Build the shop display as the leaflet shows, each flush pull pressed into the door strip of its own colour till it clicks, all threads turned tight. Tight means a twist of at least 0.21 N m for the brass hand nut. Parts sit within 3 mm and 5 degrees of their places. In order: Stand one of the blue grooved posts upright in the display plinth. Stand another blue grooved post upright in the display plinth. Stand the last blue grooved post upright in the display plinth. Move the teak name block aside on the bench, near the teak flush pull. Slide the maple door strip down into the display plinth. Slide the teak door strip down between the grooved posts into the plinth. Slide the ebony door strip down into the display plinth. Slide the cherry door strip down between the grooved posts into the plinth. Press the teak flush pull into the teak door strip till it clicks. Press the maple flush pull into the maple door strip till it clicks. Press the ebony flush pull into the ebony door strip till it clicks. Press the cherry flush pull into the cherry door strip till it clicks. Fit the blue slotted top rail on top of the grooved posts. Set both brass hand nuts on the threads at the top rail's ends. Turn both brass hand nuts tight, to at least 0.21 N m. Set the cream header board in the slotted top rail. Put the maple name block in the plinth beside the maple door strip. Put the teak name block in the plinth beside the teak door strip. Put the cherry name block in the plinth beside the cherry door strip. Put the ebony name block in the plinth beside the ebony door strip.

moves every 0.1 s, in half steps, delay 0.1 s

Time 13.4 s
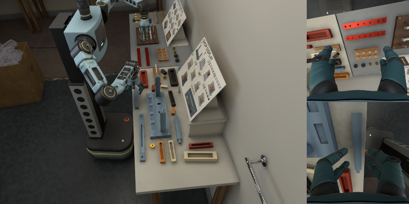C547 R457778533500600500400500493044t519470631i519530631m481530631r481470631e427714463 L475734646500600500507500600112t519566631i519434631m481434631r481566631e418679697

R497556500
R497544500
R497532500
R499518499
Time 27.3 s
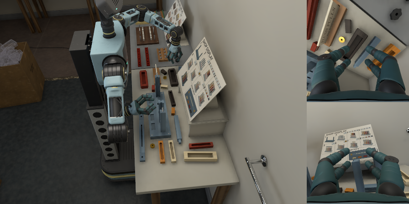C547 R488732471589455508519521404036t519474631i519526631m481526631r481474631e449715405 L530763595495600500587504549035t519526631i519474631m481474631r481526631e471691637

R556368471554498430500e523500502 L563562466500572492500
R569388466564502442500e517520517 L550548473500556492500
R578410462574508457500e508542530 L536534479498540493500
R588436457590512478500e495566548 L520520488500524494500
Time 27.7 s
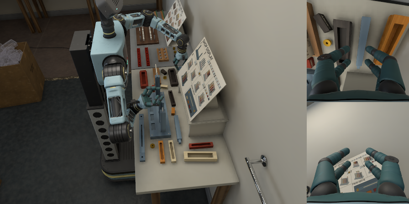C547 R501710464566428480529550418036t519474631i519526631m481526631r481474631e451716406 L541773589499600500599501511035t519526631i519474631m481474631r481526631e479695630

R595460450600516494500e499576562
R603486441606516508500e514570566
R612506433606514516500e531554560
R617524427600510523500e535532542
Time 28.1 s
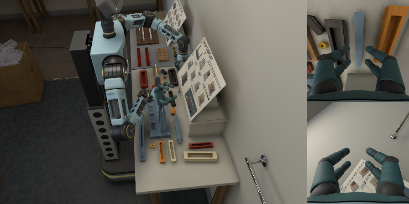C547 R517708455564451441523585453036t519474631i519526631m481526631r481474631e453728417 L541773589500600500600500509035t519526631i519474631m481474631r481526631e480696629

R616538423593504528500
R611546418587498533500
R600550419589492541500
R579546429589490549500
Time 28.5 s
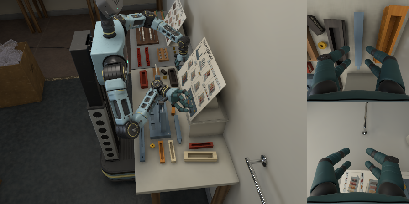C547 R537716441568499426504600503036t519474631i519526631m481526631r481474631e457729419 L541773589500600500600500509035t519526631i519474631m481474631r481526631e480696629

R553538445590490556500
R521526467592494557500
R495514485589498555500
R482504499572502544500e547500517
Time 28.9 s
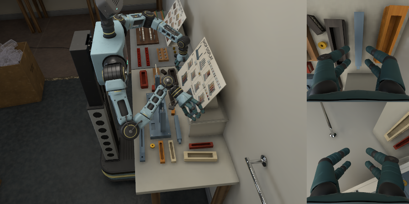C547 R543723433560556444473581552036t519474631i519526631m481526631r481474631e460730422 L541773589500600500600500509035t519526631i519474631m481474631r481526631e480696629

R485494513550502529500e544432442
R478494509534508522500e530368388
R470494502529512519500e516374399
R466498498529514519500e506424448
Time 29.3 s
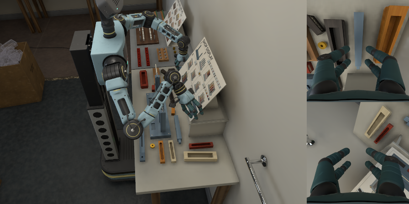C547 R539723435547579460464558573036t519474631i519526631m481526631r481474631e466715409 L541773589500600500600500509035t519526631i519474631m481474631r481526631e480696629

R470496502529512519500e505464480
R466492509533516521500e504460479
R438484521547530532500e499426463
R412476529557542541500e491414458
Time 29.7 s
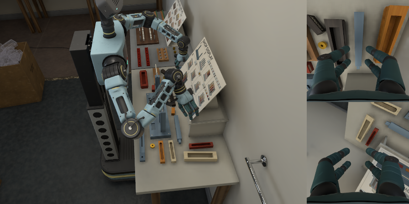C547 R533722437534590472466540585036t519474631i519526631m481526631r481474631e466707405 L541773589500600500600500509035t519526631i519474631m481474631r481526631e480696629

R399470533558548544500e482416461
R407472530548546540500e475426468
R424478524535538533500e474434475
R445484517525528526500e480446483
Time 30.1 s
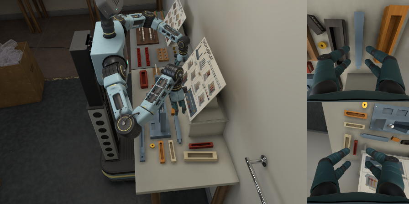C547 R517718443508600494485507599036t519474631i519526631m481526631r481474631e462693398 L541773589500600500600500509035t519526631i519474631m481474631r481526631e480696629

R468492511515516517500e487468490 Le504496498
Re497484497
hold
hold
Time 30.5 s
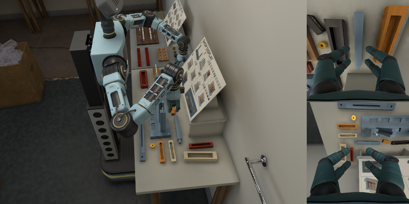C547 R513717445500600500492500600036t519474631i519526631m481526631r481474631e460689397 L541773589500600500600500509035t519526631i519474631m481474631r481526631e480695629

hold
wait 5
R494500500
hold
hold
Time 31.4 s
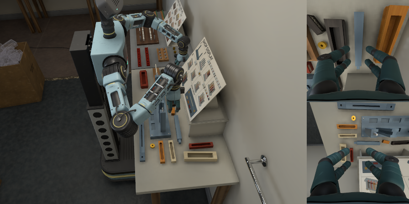C547 R513717445500600500492500600036t519474631i519526631m481526631r481474631e460689397 L541773589500600500600500509035t519526631i519474631m481474631r481526631e480695629

hold
L499512501
L501526501
L501546501499500501500
L501558501
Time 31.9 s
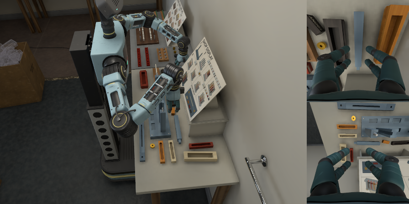C547 R513717445500600500492500600036t519474631i519526631m481526631r481474631e459689397 L542776589500600500600500509035t519526631i519474631m481474631r481526631e481697628

L499562501
L497558500
L499544501
L497532500
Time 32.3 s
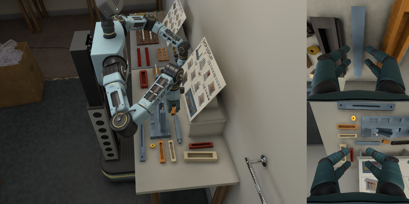C547 R513717445500600500492500600036t519474631i519526631m481526631r481474631e459689397 L542786589499600500600501509035t519526631i519474631m481474631r481526631e482702625

hold
L497508500
hold
L499500501t500494500i500506500m500506500r500494500
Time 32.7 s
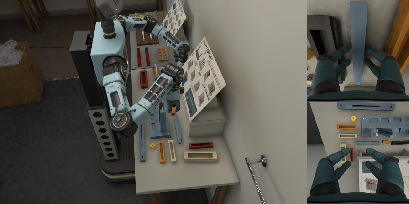C547 R513717445500600500492500600036t519474631i519526631m481526631r481474631e459689397 L542790589499600500600501509035t519526631i519474631m481474631r481526631e482703624

Lt500497499i500503499m500503499r500497499
Lt500492498i500511497m500511497r500489497
Lt500495500i500505500m500505500r500495500
hold
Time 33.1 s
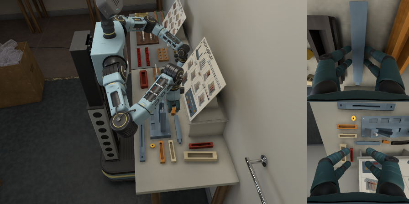C547 R513717445500600500492500600036t519474631i519526631m481526631r481474631e459689397 L542790589500600500600501509023t519520630i519480630m481480630r481520630e482703625

Lt500502501i500498501m500498501r500502501
Lt500496498i500508497m500508497r500492497
Lt500489495i500518493m500518493r500482493
Lt500482493i500526489m500526489r500474489
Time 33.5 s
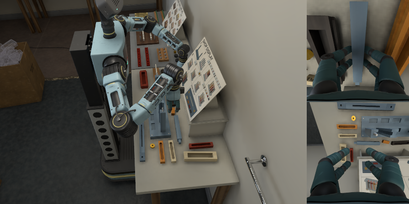C547 R513717445500600500492500600036t519474631i519526631m481526631r481474631e459689397 L542790589500600500600500509017t519517630i519484630m481484630r481516630e482703625

Li500522490m500523490
hold
Lt500486495r500478490
Li500522490
hold
L497494500
L497476500
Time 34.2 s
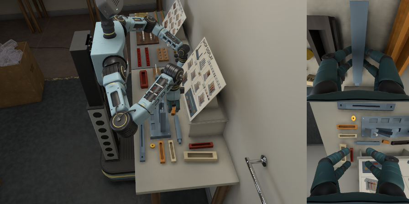C547 R513717445500600500492500600036t519474631i519526631m481526631r481474631e459689397 L542789589500600500600500509014t519515630i519485630m481485630r481515630e482703625

L499454501
L499432501
L499418501501502499500e495464520
L499400507513516495500e498452520
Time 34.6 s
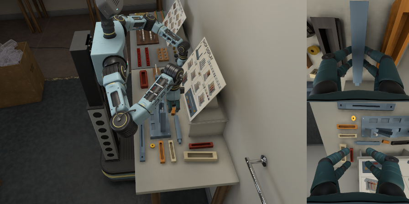C547 R513717445500600500492500600036t519474631i519526631m481526631r481474631e459689397 L542780589500600500600500508014t519515630i519485630m481485630r481515630e480699628

L499386516527532490500e502442518
L498374526548552485500
L495372531563568480500
L491378533576578481500
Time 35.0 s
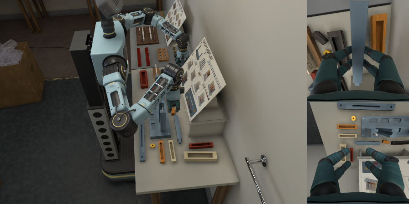C547 R513717445500600500492500600036t519474631i519526631m481526631r481474631e459689397 L542759593512597521598492482014t519515630i519485630m481485630r481515630e480688631

L488390530582580481500
L485408524582572484500
L482428516576564484500
L482450507565552484500
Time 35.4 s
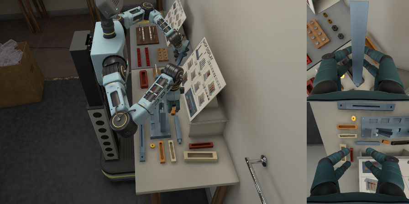C547 R513717444500600500492500600036t519474631i519526631m481526631r481474631e459689397 L540742598538577552579502439014t519515630i519485630m481485630r481515630e480681632

L483466500549540486500
L487482499529524489500
hold
hold
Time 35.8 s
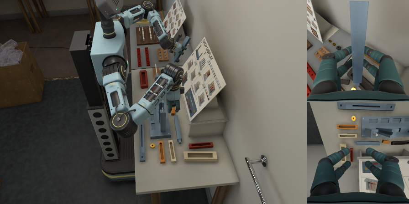C547 R513717444500600500492500600036t519474631i519526631m481526631r481474631e459689397 L539738598553561559568512427014t519515630i519485630m481485630r481515630e480680632

hold
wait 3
L497500503
hold
hold
